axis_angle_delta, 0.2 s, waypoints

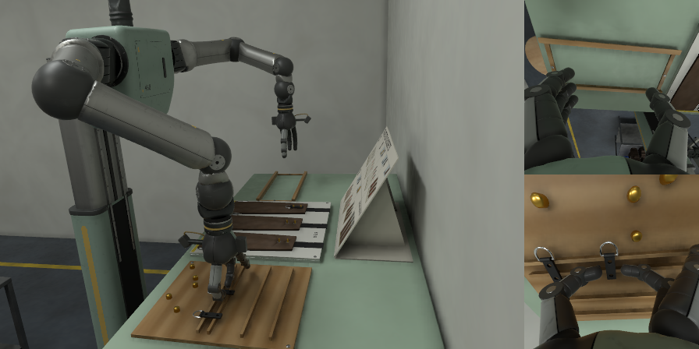R 437 -404 11, 0 0 -100, 1 100 0, 25, tips 0 -22 129, 23 103 129, 0 20 131, -23 103 129. L 456 390 145, 0 -1 -100, -1 -100 1, 105, tips 0 62 145, 23 -60 147, 0 -61 146, -23 -61 146. Base. Camera 718 -1165 505, -22 94 -28, 98 21 -6

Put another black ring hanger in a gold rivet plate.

right position: 0.0 0.0 0.0; gripper: 1.7; thumb: 0.0 0.4 0.0; index: 0.0 0.0 0.0; middle: 0.0 -0.5 0.0; ring: 0.0 0.0 0.0
left position: 0.0 0.0 0.0; gripper: 10.6; thumb: 0.0 0.1 0.0; index: 0.0 0.0 0.0; middle: 0.0 0.0 0.0; ring: 0.0 0.0 0.0
